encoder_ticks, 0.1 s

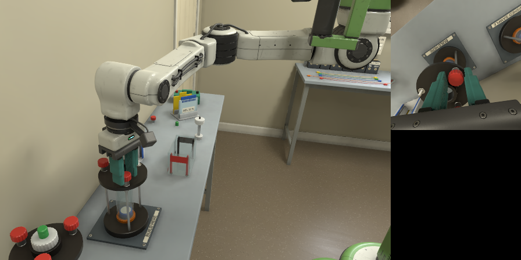R joints -12 88 -95 72 90 -85 101, 826 426 203, 1 0 -100, 30 95 0, 32. Torso joints 548. Base. Camera 546 929 619, 20 -86 -46, -97 -25 5
1914,3055,969,2865,3066,1081,3197,32,548,0,0,2048

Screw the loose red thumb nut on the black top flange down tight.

1916,3049,971,2865,3062,1084,2872,32,551,0,0,2048
